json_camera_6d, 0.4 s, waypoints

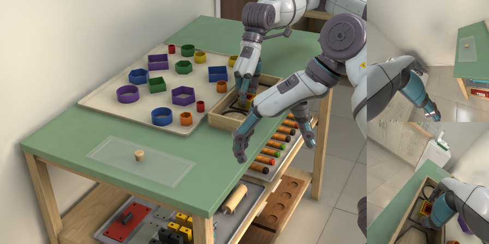R 205 -82 1568, 6 84 54, -53 49 -69, 28, tips 22 25 153, 22 91 155, 9 56 78. L 183 47 984, 6 84 55, 99 -12 8, 119, tips 22 14 152, 30 -130 154, 6 -130 154. Base. Camera 843, -6 -84 -54
{"right": {"position": [0.205, -0.082, 1.568], "rotation": [0.845, 0.243, -0.477, -0.531, 0.489, -0.692], "gripper": 0.028, "thumb": [0.022, 0.025, 0.153], "index": [0.022, 0.091, 0.155], "middle": [0.009, 0.056, 0.078]}, "left": {"position": [0.183, 0.047, 0.984], "rotation": [-0.133, -0.535, 0.834, 0.989, -0.124, 0.078], "gripper": 0.119, "thumb": [0.022, 0.014, 0.152], "index": [0.030, -0.130, 0.154], "middle": [0.006, -0.130, 0.154]}, "base": [0.000, 0.000, 0.000]}

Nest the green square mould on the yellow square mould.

{"right": {"position": [0.202, -0.101, 1.557], "rotation": [0.845, 0.243, -0.477, -0.531, 0.489, -0.692], "gripper": 0.033, "thumb": [0.022, 0.021, 0.153], "index": [0.021, 0.094, 0.155], "middle": [0.009, 0.054, 0.088]}, "left": {"position": [0.183, 0.047, 0.984], "rotation": [-0.133, -0.535, 0.834, 0.989, -0.124, 0.078], "gripper": 0.119, "thumb": [0.022, 0.014, 0.152], "index": [0.030, -0.130, 0.154], "middle": [0.006, -0.130, 0.154]}, "base": [0.000, 0.000, 0.000]}
